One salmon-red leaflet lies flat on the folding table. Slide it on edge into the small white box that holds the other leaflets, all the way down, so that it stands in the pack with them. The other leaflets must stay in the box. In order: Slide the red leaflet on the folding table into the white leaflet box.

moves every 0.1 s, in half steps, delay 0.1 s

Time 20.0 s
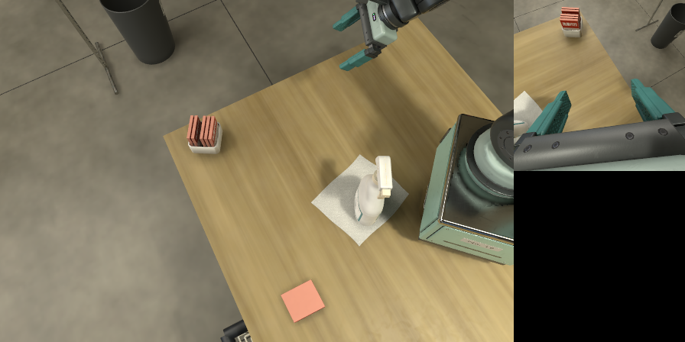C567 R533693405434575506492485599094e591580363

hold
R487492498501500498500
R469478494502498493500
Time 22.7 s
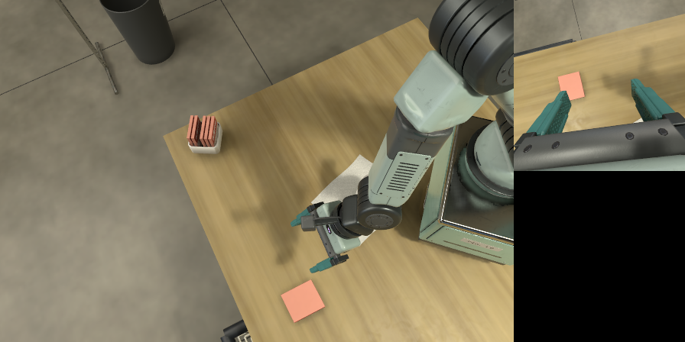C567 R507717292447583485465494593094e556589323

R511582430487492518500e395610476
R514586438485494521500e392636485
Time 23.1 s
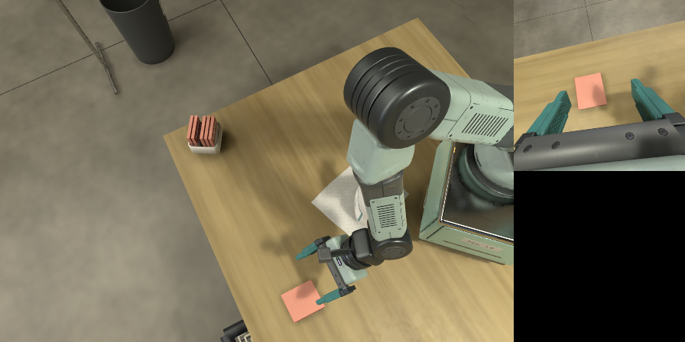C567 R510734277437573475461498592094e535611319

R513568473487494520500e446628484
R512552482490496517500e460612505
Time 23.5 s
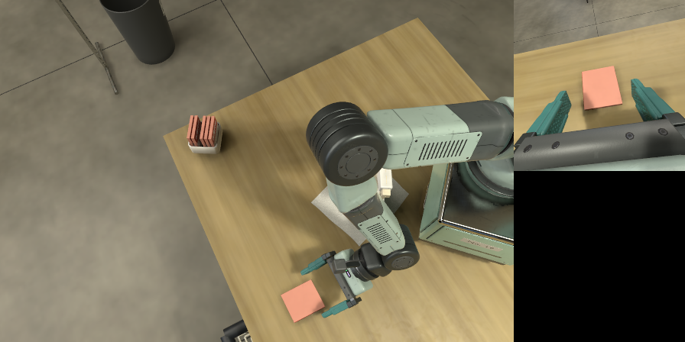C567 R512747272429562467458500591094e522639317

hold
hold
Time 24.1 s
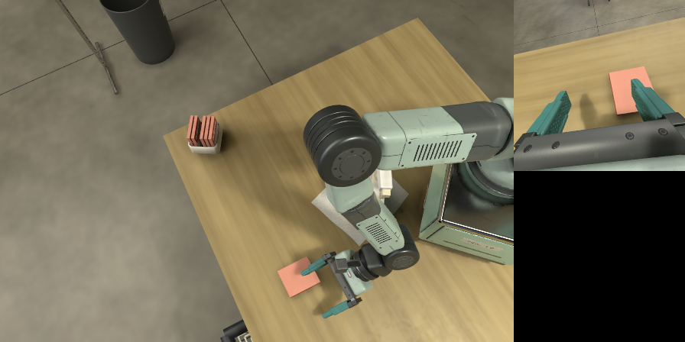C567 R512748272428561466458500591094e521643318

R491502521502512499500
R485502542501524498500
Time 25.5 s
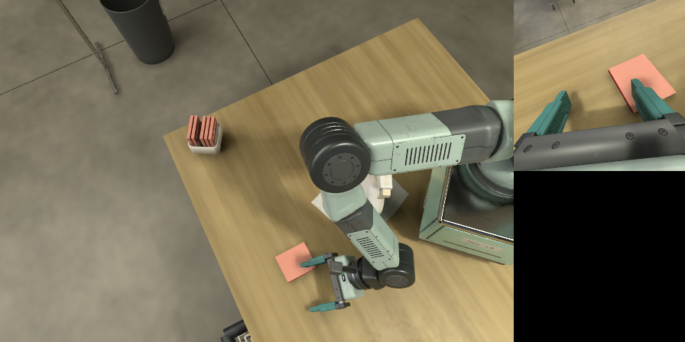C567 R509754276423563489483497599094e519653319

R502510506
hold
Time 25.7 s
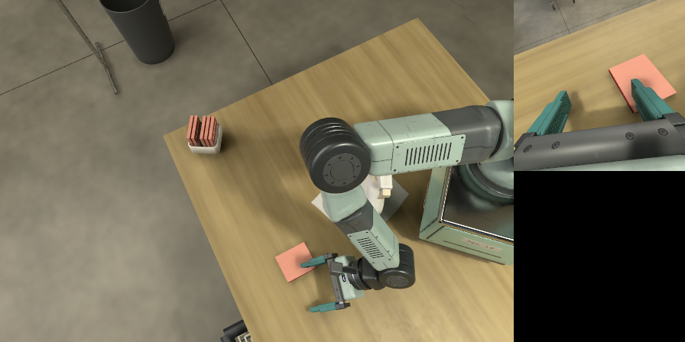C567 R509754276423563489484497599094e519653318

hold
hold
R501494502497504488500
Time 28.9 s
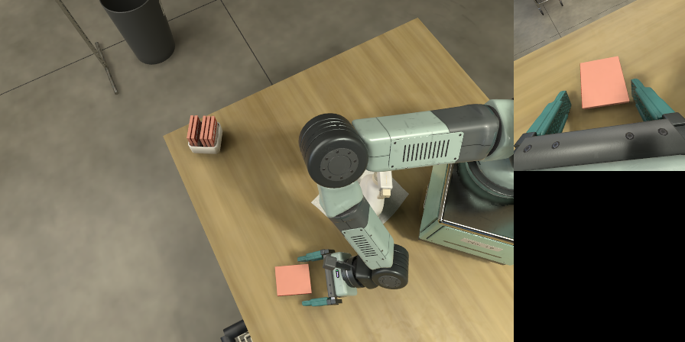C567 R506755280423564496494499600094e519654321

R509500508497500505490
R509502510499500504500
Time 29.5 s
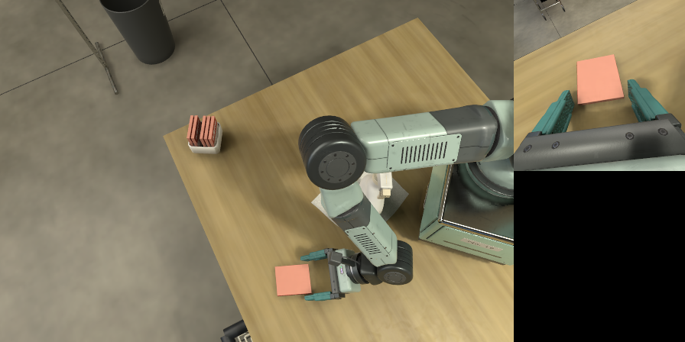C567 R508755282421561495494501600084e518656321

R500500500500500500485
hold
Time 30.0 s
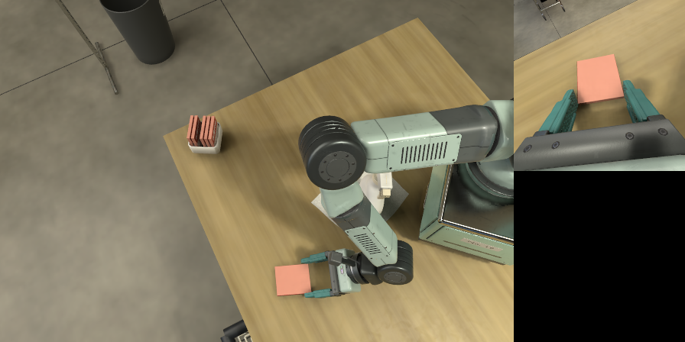C567 R508755282421561495494500600071e518656321

R488482489
R476466490504498501500
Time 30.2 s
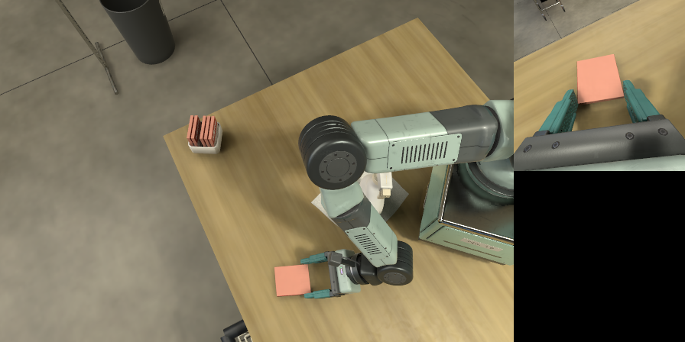C567 R507754281421561495494501600071e518656321

R463452500513492501500
R457450510523488502500
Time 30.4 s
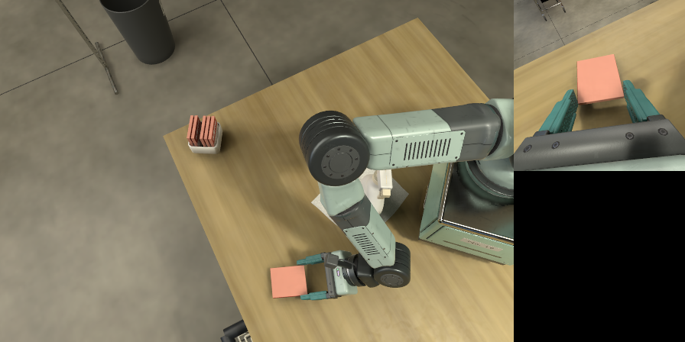C567 R504750280421561495493498600071e519652321

R460460520530484502500
R472474518528484503500
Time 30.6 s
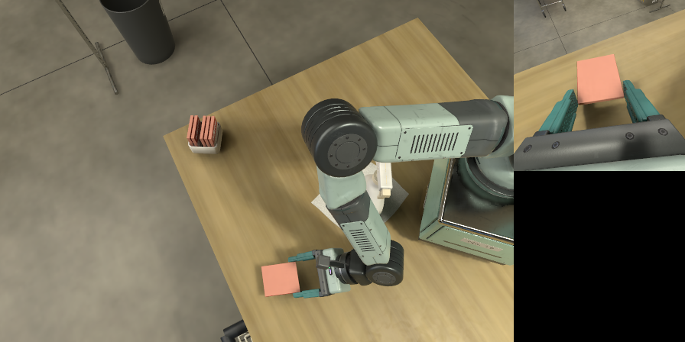C567 R499745282420561497487488598071e520644322

R483484515521488502500e511466487
R492490509515494500500
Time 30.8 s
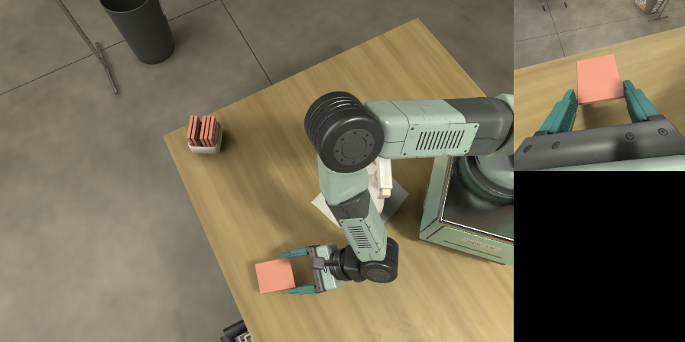C567 R497743284420560498482479596071e522638322

R497496503506498500500
hold
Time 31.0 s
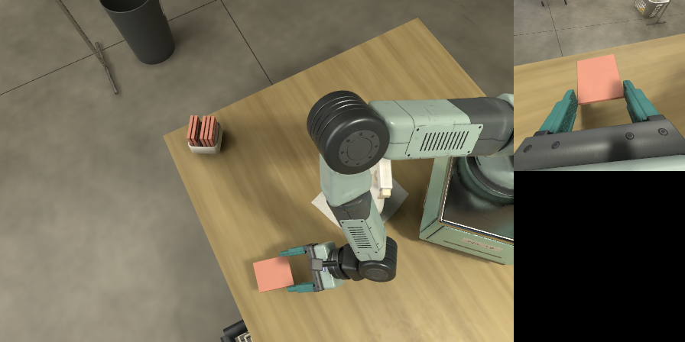C567 R496742285420560500480475595071e523636320

hold
hold
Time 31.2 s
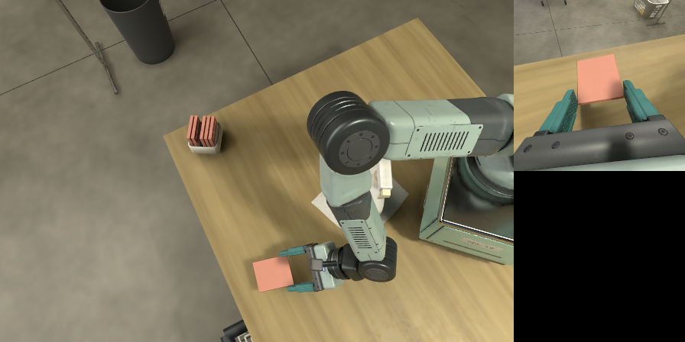C567 R496742285420560500480474595071e523636320

R493496506508494500500
R487490512519488501500
R482484516527486501500
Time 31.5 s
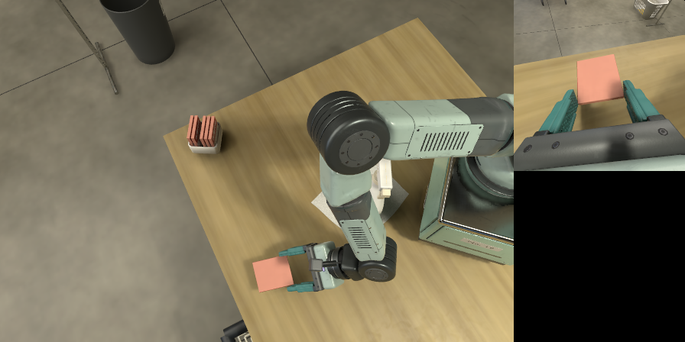C567 R496742285420560500479472594071e523635320

R479482521532484501500
R478480525534482501500
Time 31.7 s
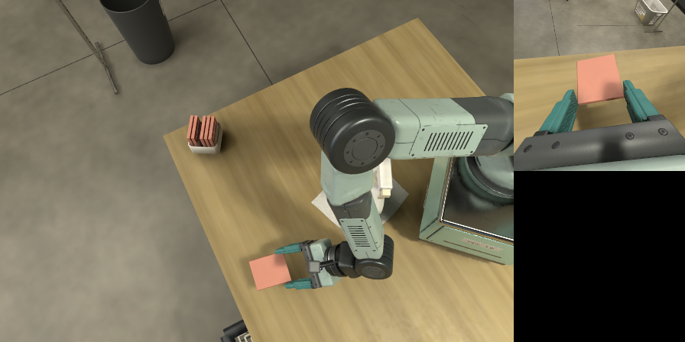C567 R494740287420560501474463589071e524632319

R479480527535480500500
R478482525535480500500
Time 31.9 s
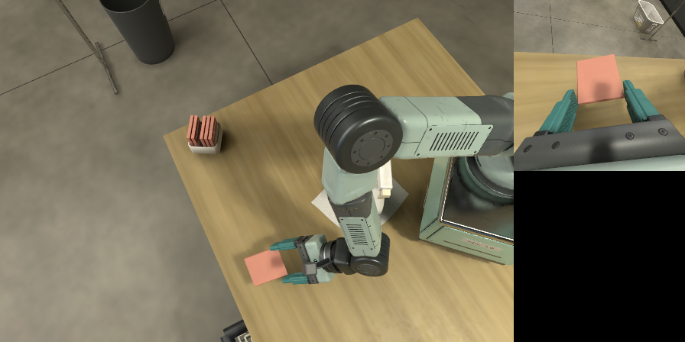C567 R491738290420559503468452582071e526628318

R477482527535482498500
R475482530535482498500
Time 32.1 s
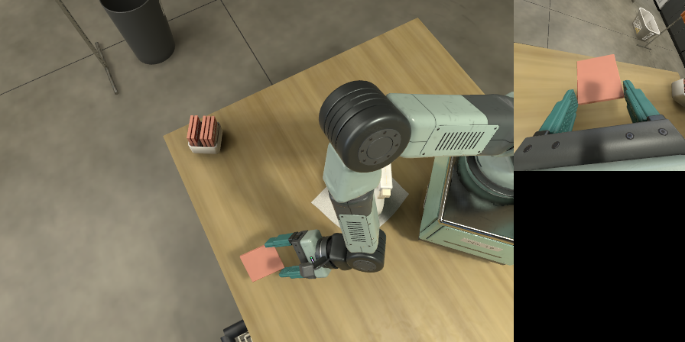C567 R489736292419559505462442572071e527625316

R477482529535482498500
R477482529535482498500
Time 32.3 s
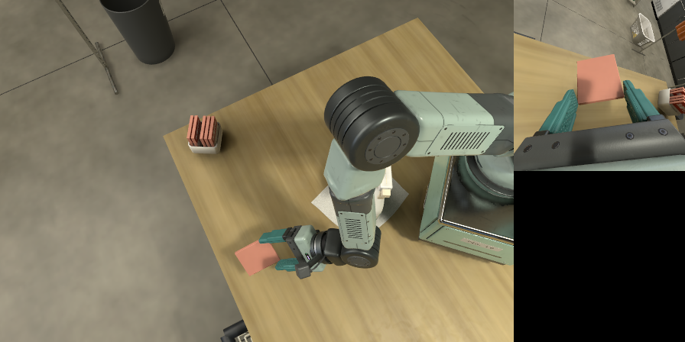C567 R486734295419559507457434561071e529622316

R477482529534482496500
R478482531534480496500
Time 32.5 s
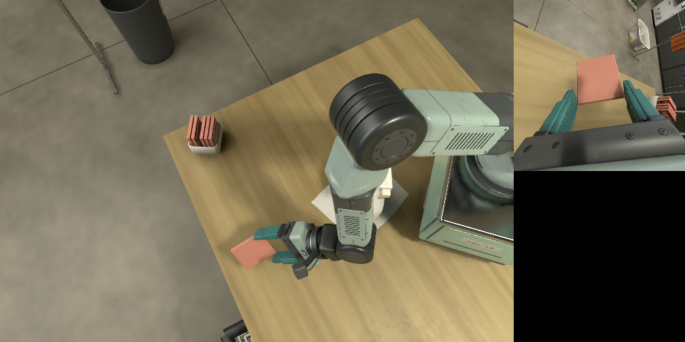C567 R484732299419558510453427549071e531619315

R478484531536480496500
R476484534536482496500
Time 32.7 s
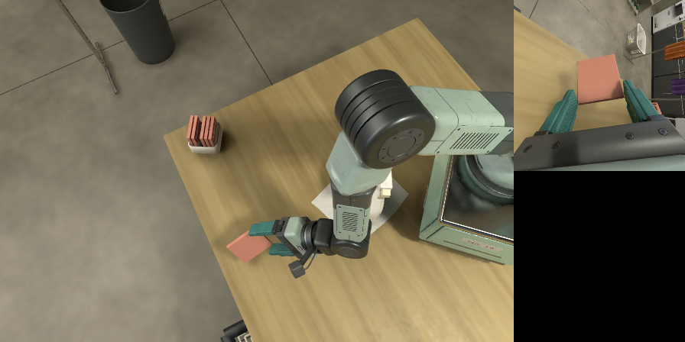C567 R482730302420558511448422536071e532617314

R476484534534482496500
R476484534534480495500
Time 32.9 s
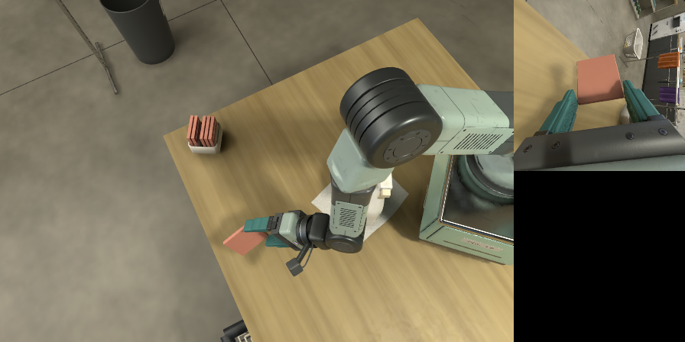C567 R479729305420558513445419521071e533615313

R476484534534480495500
R475484538534482495500
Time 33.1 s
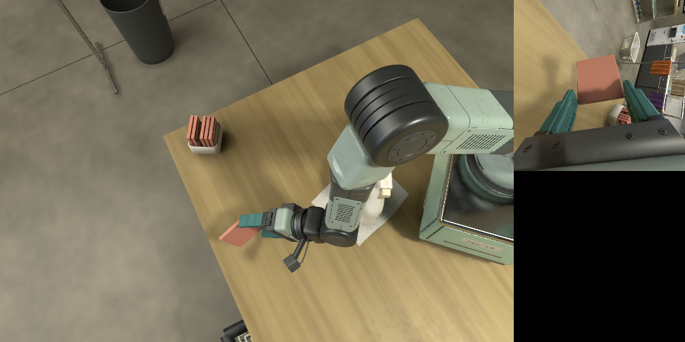C567 R477727309420558515442419507071e535613313

R477484536534482495500
R477484536533480493500
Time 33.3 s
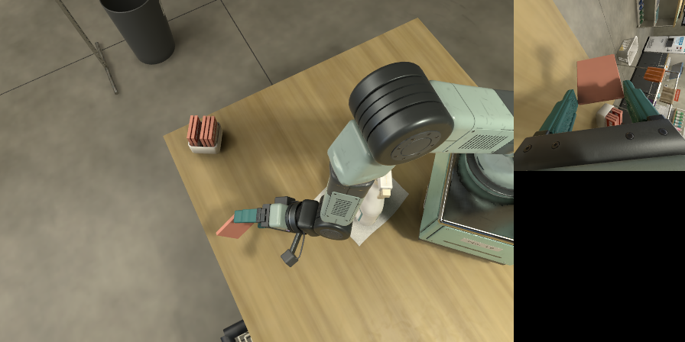C567 R474725313420558516441420492071e536612313

R475484538535480492500
R475484543535480492500
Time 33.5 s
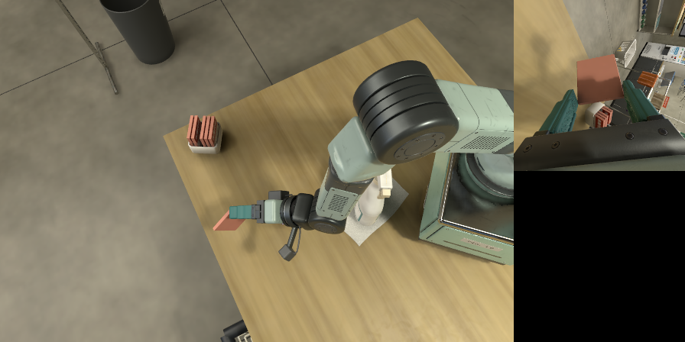C567 R472724317420558518440423478071e537610312

R474484541533480491500
R475484543533480491500e507494494
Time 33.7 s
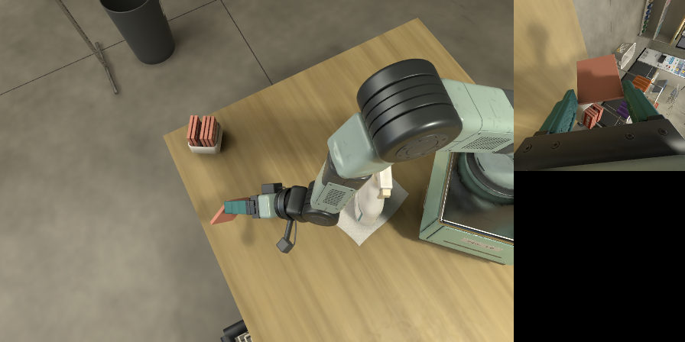C567 R469722321421558519439429464071e537610312

R475486543533480491500
R473486543532480489500
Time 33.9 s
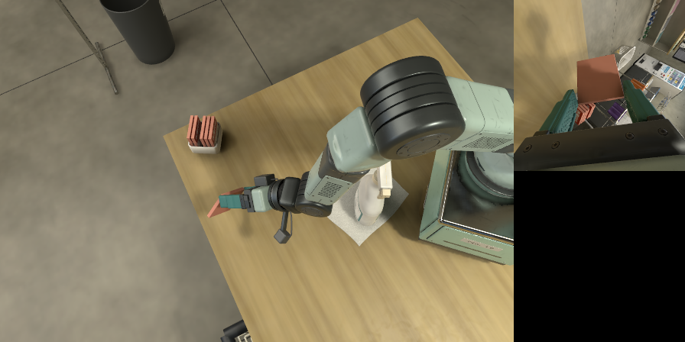C567 R466720326421558520440436451071e538609312

R473486545532480489500
R474486547530480489500
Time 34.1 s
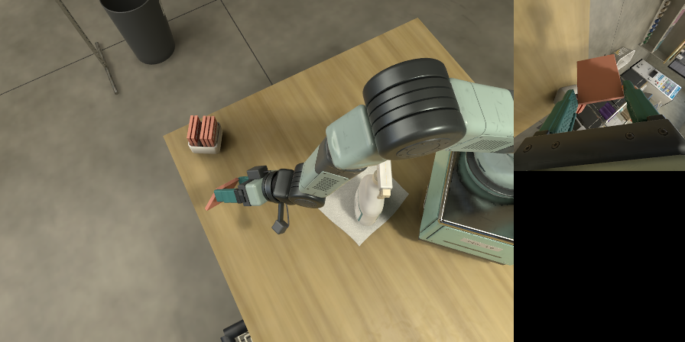C567 R463719331422559521442446440071e538608312

R474486549530478487500
R471486552530478487500
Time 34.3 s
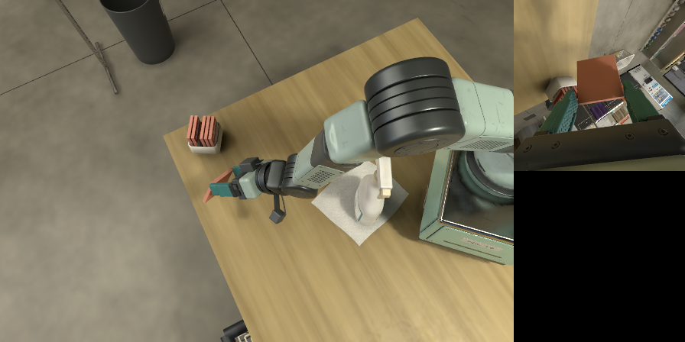C567 R461718336423560522445456429071e538608312

R470486554530478487500
R470488556529478485500
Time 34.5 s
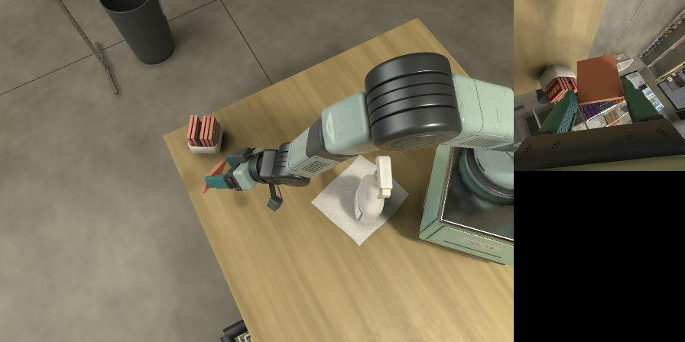C567 R457716341424561523449466421071e538608314

R469488559529476484500
R468490563526476482500
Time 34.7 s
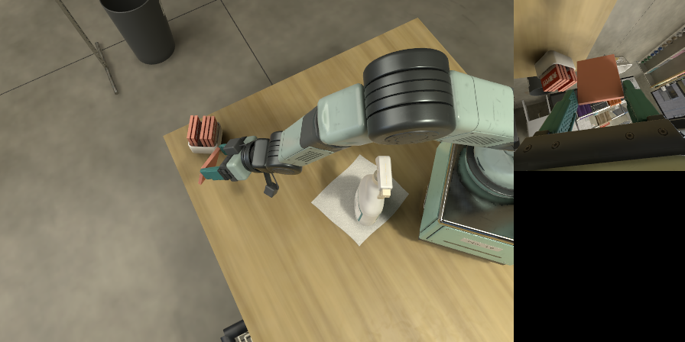C567 R454715347426563523455478414071e537608316

R467490568524474483500
R466492570522474481500
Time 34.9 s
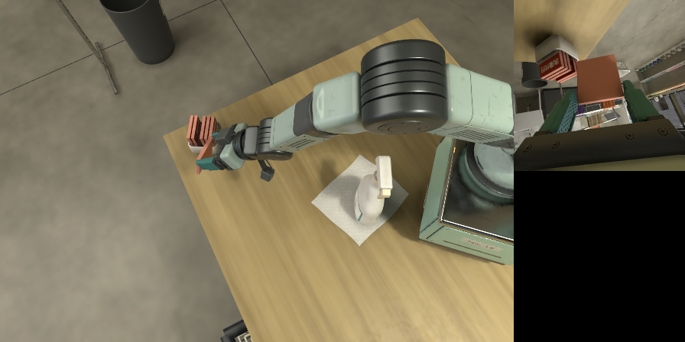C567 R451714354428566523462490408071e536609321

R465496574519474480500
R468500578515474479500
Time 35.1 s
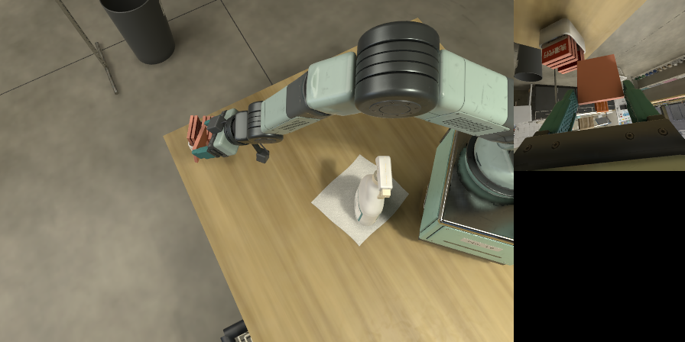C567 R447713361431569521471500404071e536609328

R470502577509478481500
R477502565506482484500
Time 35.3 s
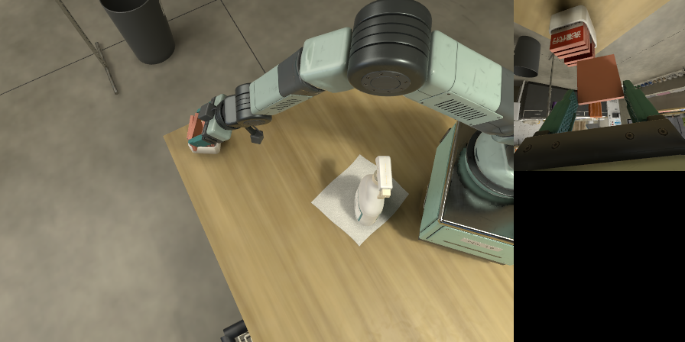C567 R444713370434573519480508402071e535610340

R484504546502488487500
R492502523
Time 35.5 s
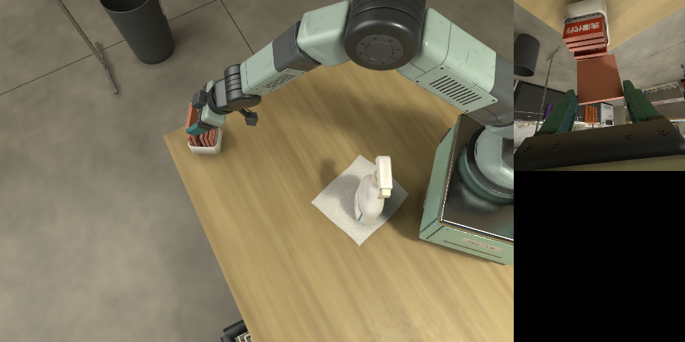C567 R441713377438577517488511401071e536613352

R498502509
hold
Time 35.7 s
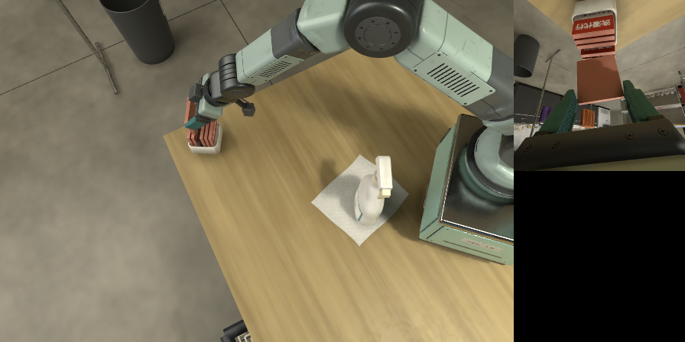C567 R440713380440579515490512401071e537615358

hold
R502506493500498500500
